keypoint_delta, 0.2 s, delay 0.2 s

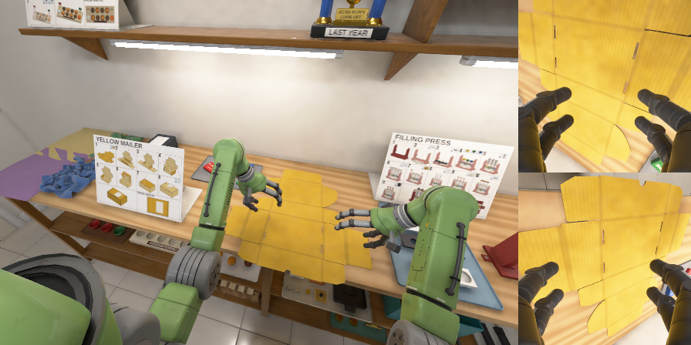R 301 556 342, -46 85 26, -83 -51 21, 104, tips 18 -60 147, 18 60 147, -18 60 147, -18 -60 147. L 27 552 458, 44 90 2, -89 44 9, 75, tips 18 45 147, 18 -46 147, -18 -46 147, -18 46 147. Base. Camera 686, 0 66 75, 100 0 0

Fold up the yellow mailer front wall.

R503522481461488502498487491t500504501i500487500m500486500r500514500 L526524503522490494476513499t500490500i500519500m500519500r500481500 B500500500
